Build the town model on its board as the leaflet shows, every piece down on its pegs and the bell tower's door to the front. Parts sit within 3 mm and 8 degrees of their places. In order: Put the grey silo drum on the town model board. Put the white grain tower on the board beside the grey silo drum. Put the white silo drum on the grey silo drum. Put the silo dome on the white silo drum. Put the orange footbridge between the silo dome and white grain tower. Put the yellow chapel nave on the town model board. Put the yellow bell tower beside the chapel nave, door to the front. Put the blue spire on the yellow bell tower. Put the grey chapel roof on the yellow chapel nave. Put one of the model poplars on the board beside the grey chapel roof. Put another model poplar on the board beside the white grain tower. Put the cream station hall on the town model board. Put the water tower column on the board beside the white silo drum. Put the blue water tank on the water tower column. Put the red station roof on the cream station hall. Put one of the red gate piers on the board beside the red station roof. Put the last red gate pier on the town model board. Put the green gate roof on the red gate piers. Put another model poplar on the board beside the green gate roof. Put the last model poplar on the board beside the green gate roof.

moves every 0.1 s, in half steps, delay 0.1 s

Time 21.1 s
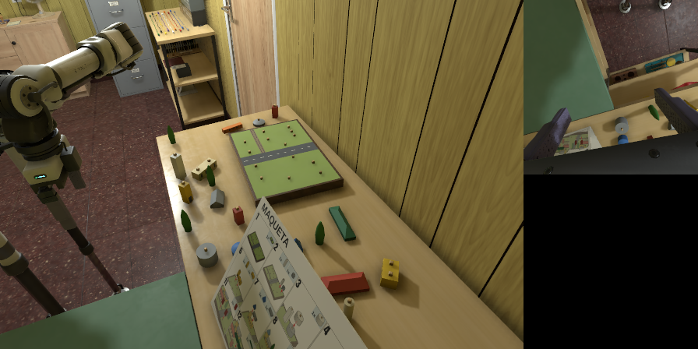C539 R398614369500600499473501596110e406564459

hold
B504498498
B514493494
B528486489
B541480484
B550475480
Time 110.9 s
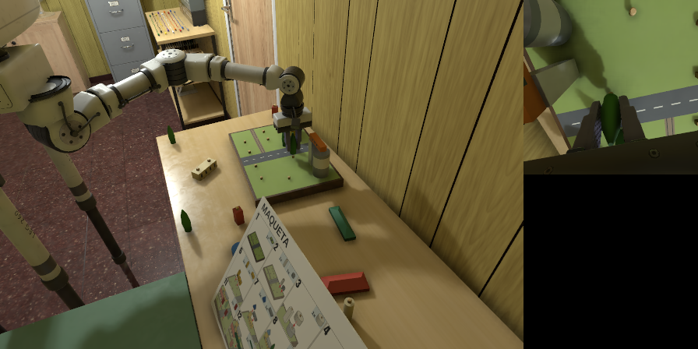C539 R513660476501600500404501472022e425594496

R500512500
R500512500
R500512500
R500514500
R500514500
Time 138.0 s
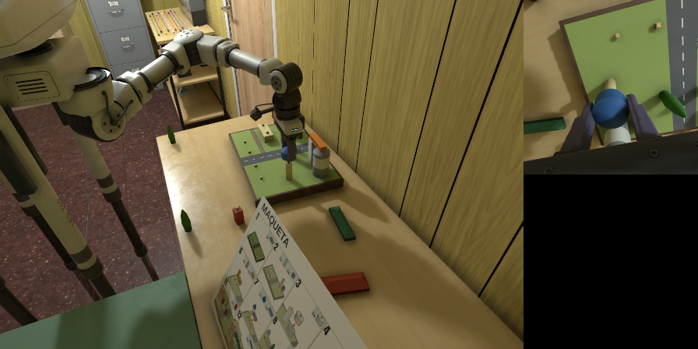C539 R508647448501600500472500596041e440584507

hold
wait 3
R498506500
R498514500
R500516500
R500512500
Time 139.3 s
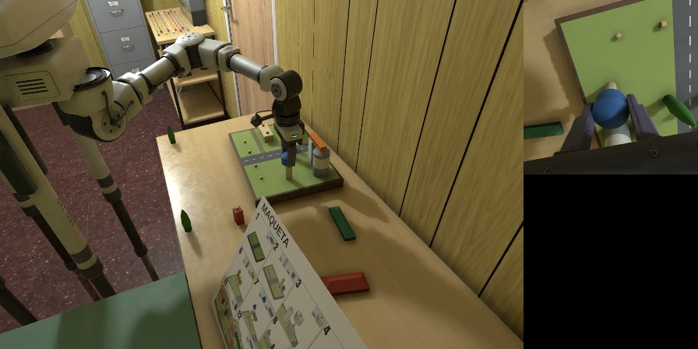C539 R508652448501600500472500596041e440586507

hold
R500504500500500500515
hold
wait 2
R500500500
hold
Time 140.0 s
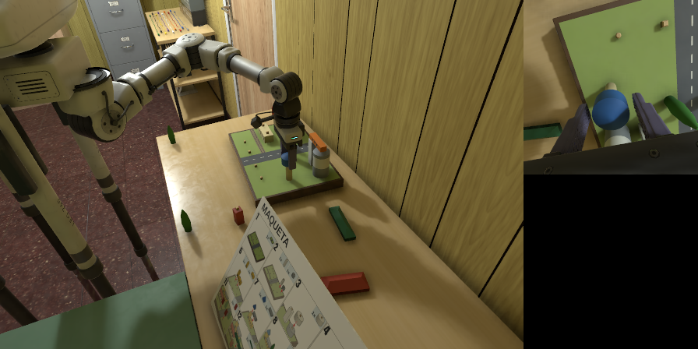C539 R508653448501600500472500596056e440586507

R500496500
R500480500
R500460498
R501444492
R506442481500502500508
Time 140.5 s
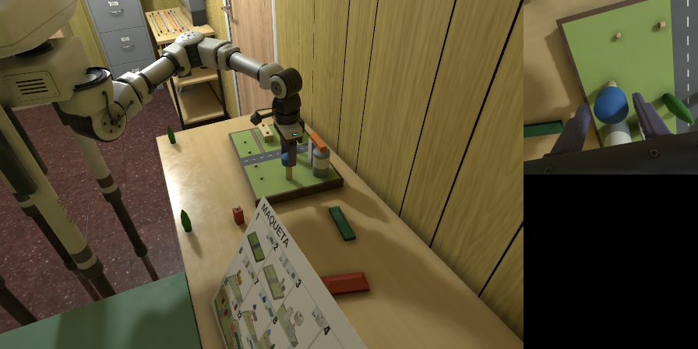C539 R508649448501600500472501596056e440584507

R516464450
R526492417500504500500
R532518391500506500500
R535528381500506500500
R533534377500506500500
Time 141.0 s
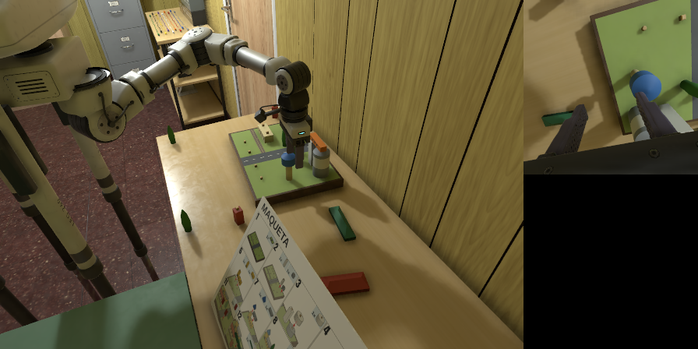C539 R514643429501600500475500597064e455582494

R535536377500508500500
R535536377500508500500
R535536379500508500500
R535536379500508498500
R535536377498510498500
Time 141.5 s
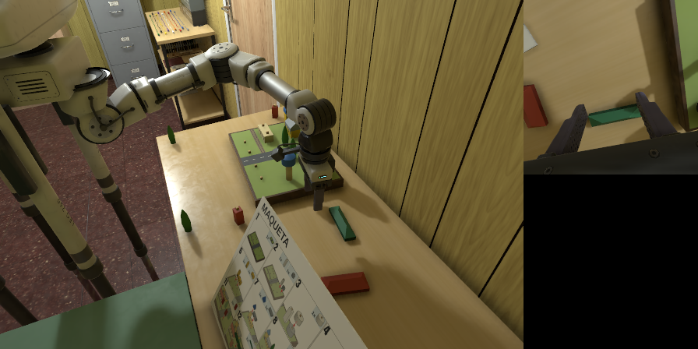C539 R522651401500600500481500598064e469587473

R535536377498508498500
R535536379500508498500
R535538383500506498500
R533538393500506500500
R523538424
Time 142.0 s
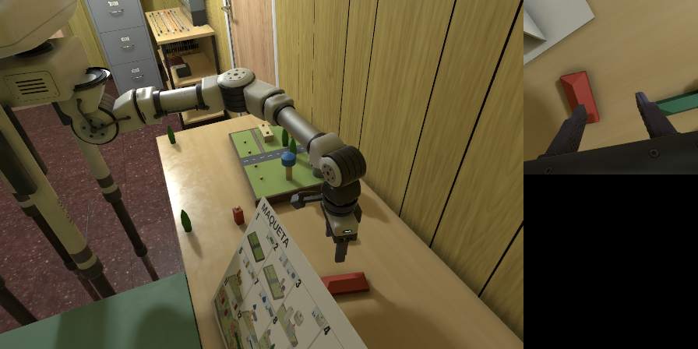C539 R531661370500600500488500599064e478594442

R513534457
R508520485498500498500
hold
hold
hold
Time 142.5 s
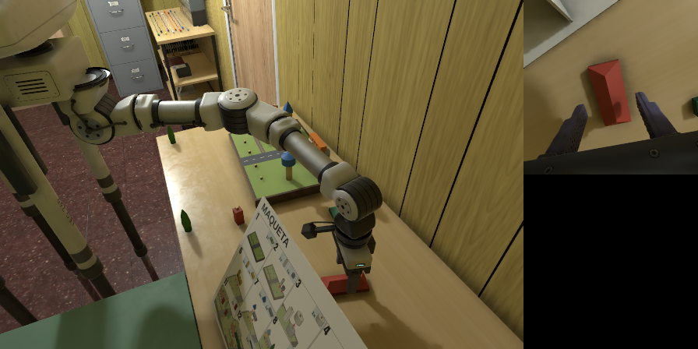C539 R534667359500600500490500599064e479599429

hold
R500500500
R500510500
R500526500
R500540500
R500542500498500498500
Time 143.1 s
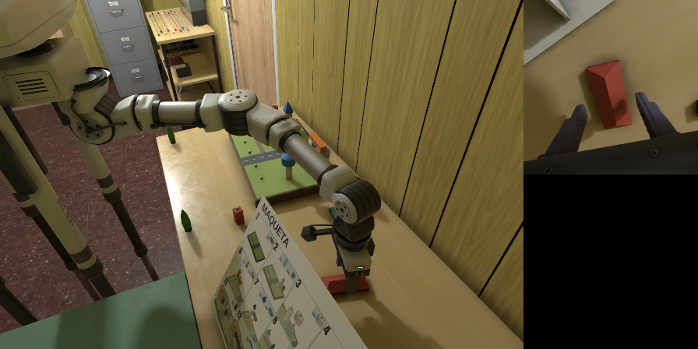C539 R534670359500600500490500599064e479600429

R500534502498500498460
R500518502500500500460
R500504500500500500460
hold
R500498500500500500460
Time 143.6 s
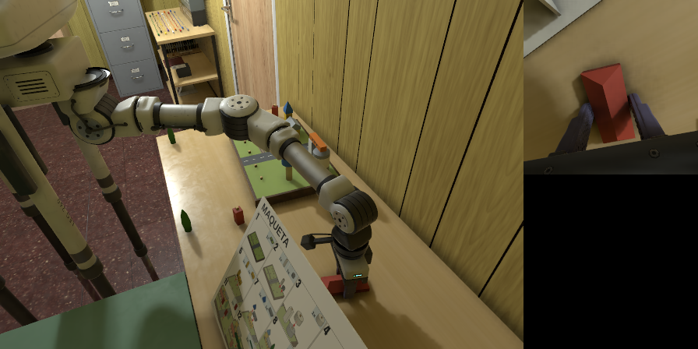C539 R534676359501600499490501599043e479604429

R502498500500500500490
R498490502500500500490
R491476509500498500490
R472466529500492500500
R449468556500484500500
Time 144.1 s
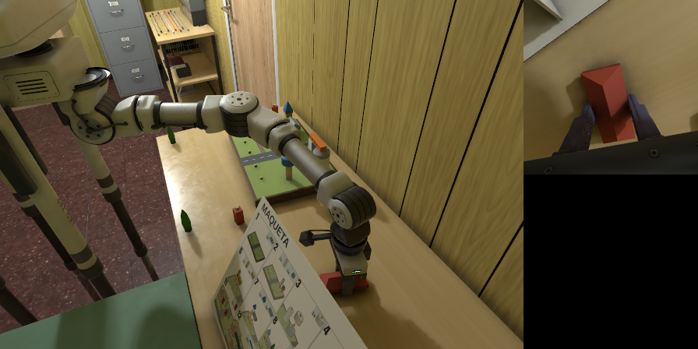C539 R533673360501600499489501599043e479602431

R427476582500476502500
R417482599500468502500
R414486606500464502500
R418486611500462502500
R423486615502458502500
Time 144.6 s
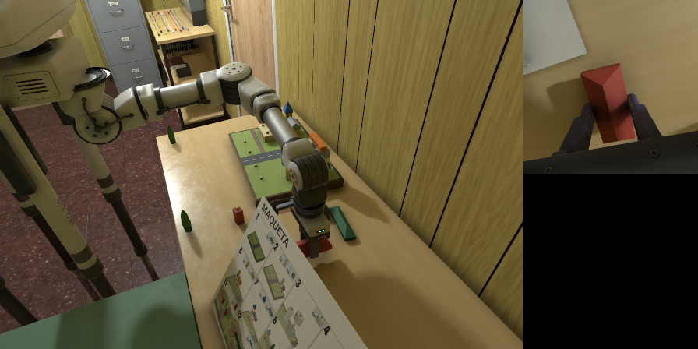C539 R514668382502600499465502593043e475595460

R429486618502456502500
R433486621500454502500
R438486623500452502500
R444484628500450502500
R452484629500450502500
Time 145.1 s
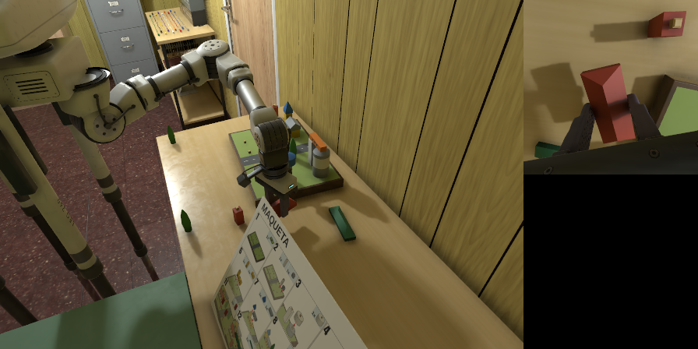C539 R497664413502600499431502572043e459588490

R458484632500450502500
R465484633502450502500
R471486634502450502500e389486569
R477486634500450500500e388490557
R483484635500452500500e391492547
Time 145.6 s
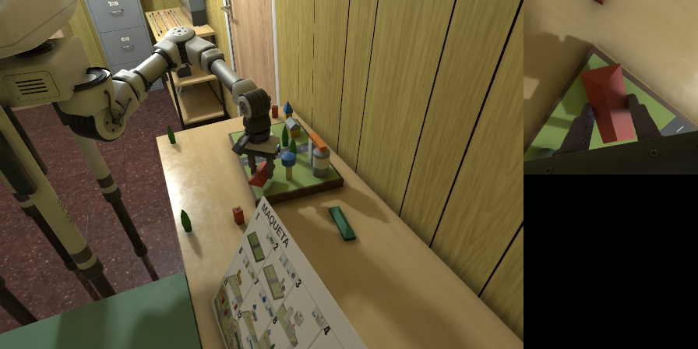C539 R487660447501600500407501535043e432582512

R491482636500454500500
R497484637500456500500
R503486637500458500500
R509486636502460500500
R516486635502464500500
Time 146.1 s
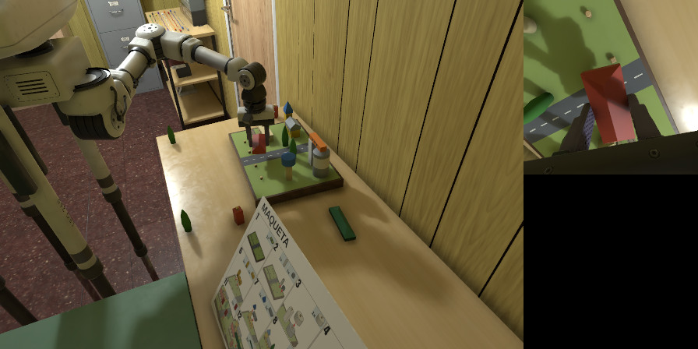C539 R486656482502600499400501496043e407581521

R519488627500468500500
R520490615500474500500
R517500589502482500500
R511514554502490500500
R507520523
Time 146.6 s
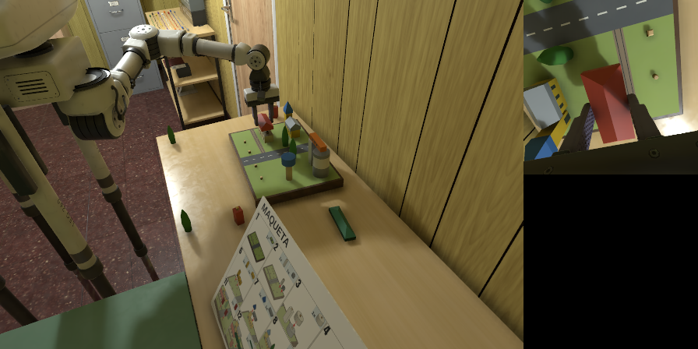C539 R490655511501600500404501473043e401582522

R503512506
hold
hold
hold
R500506498
R498512498
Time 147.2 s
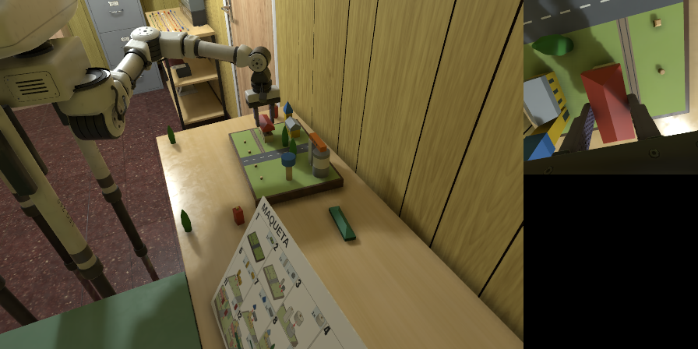C539 R491656512501600500404501472043e402583522

R498516498
R500514500
R500512500
R500512500
R500514500
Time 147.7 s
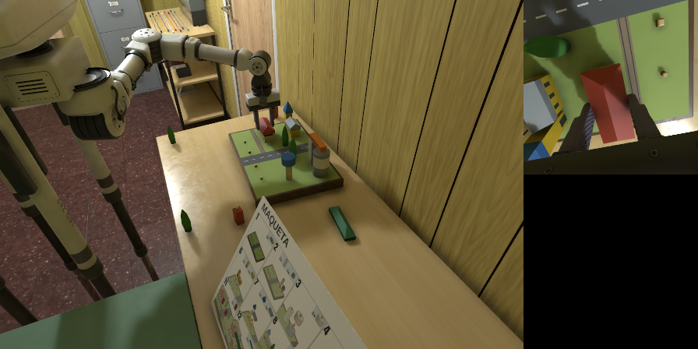C539 R490659512501600500404501472043e402585523

R500514500
hold
hold
R500502500500500500515
hold
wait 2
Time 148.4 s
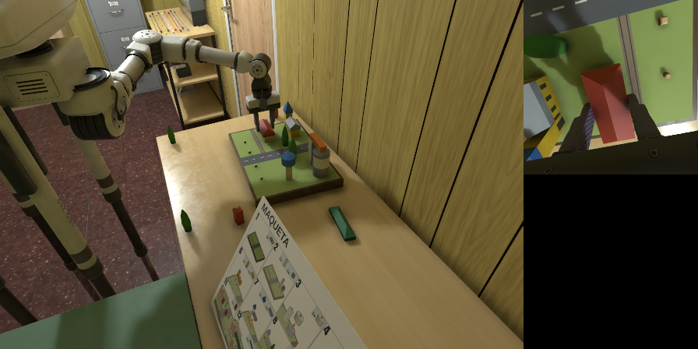C539 R490661512501600500404501472043e402586523

hold
hold
R500496500
R500478500
R501458504500500500484
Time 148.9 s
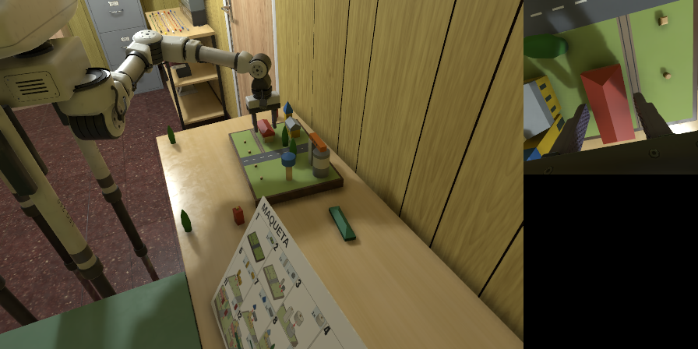C539 R490661512501600500404501472058e402586523

R505452527500506500500
R511458558500514500500
R519472593498526500500
R525484620500536500500
R528494634500544500500
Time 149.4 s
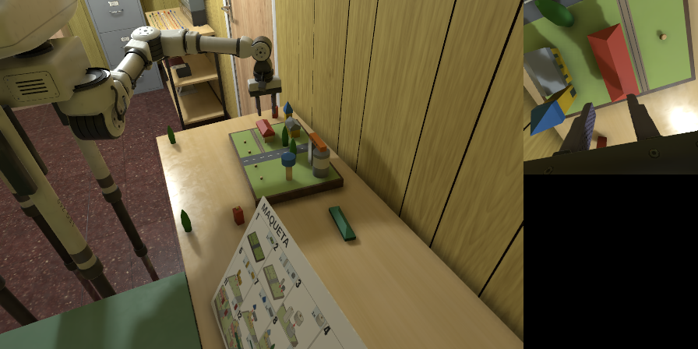C539 R494651529501600500401501489042e404584522

R528500636500546500500
R526512630500542500500
R524524616502536500500
R516538579502524500500
R509544541502514498500
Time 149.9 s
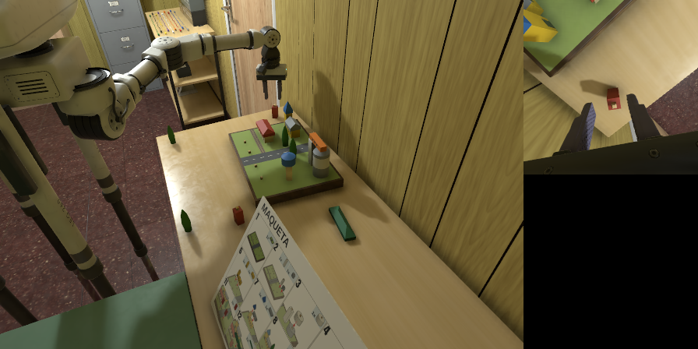C539 R500655559501600498402501522042e419592519

R504530517
hold
R502500500502500500500
hold
R500502500
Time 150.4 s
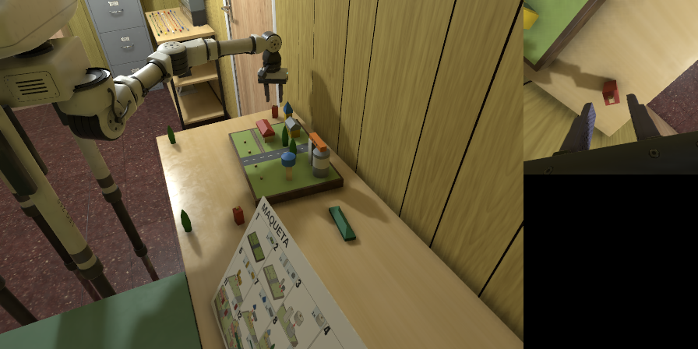C539 R500658561501600499403501524042e420595519

R500512502
R500528502502500500500
R502546500
R500556500
R500552500
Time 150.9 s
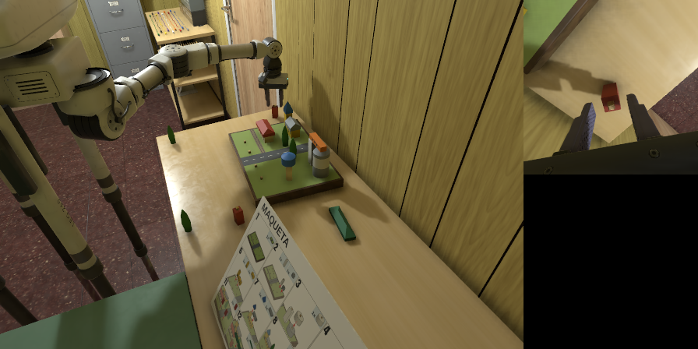C539 R500667561501600500403501524042e421599519

R500538500500500500460
R500520500500500500460
R500506500500500500460
hold
hold
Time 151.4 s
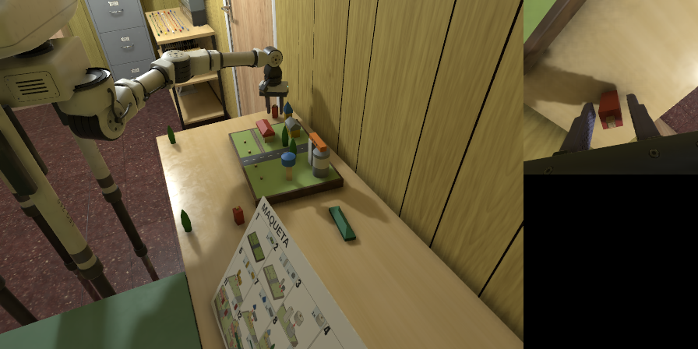C539 R500672561501600500403501524040e421601519

R500500500500500500468
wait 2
R500496500
R500480500
R499458496
R493434477500496500500
